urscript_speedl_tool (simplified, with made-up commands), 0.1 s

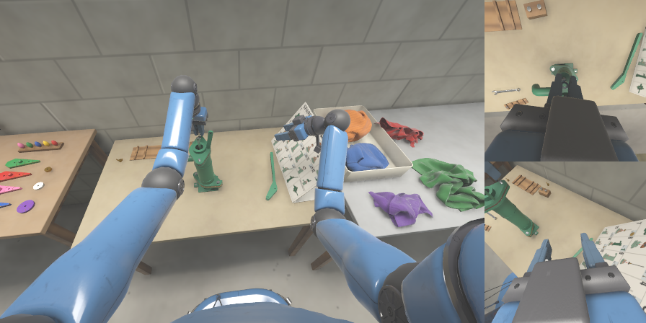R 165 545 595, -60 64 48, 62 0 78, 60. L -179 555 612, 2 98 17, 99 0 -12, 15. Base. Camera 856, 0 78 63, 100 0 0

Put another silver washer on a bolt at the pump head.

right: speedl(in_tool([0.000, 0.000, 0.000, 0.00, 0.00, 0.00]), a=5)
right: rq_move(95)
left: speedl(in_tool([0.000, 0.002, 0.022, 0.00, 0.00, 0.00]), a=5)
left: rq_move(218)
set_base([0.000, 0.000, 0.00])
